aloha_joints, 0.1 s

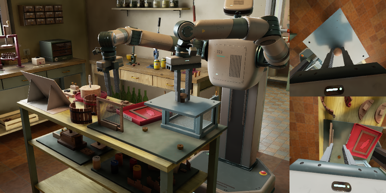R joints 107 36 -103 66 -73 96 -58, 718 -326 195, -8 2 -100, -100 4 8, 40. L joints 115 11 -113 57 120 -89 103, 742 92 255, 0 0 -100, 89 -46 0, 32. Torso joints 538. Base. Camera 1662 681 611, -72 -62 -31, -65 76 -1
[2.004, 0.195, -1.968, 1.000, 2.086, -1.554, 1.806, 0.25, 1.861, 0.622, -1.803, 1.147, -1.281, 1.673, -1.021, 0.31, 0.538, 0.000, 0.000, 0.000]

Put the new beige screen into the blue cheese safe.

[2.005, 0.195, -1.968, 1.001, 2.086, -1.555, 1.806, 0.12, 1.854, 0.585, -1.817, 1.078, -1.325, 1.607, -1.093, 0.31, 0.539, 0.000, 0.000, 0.000]
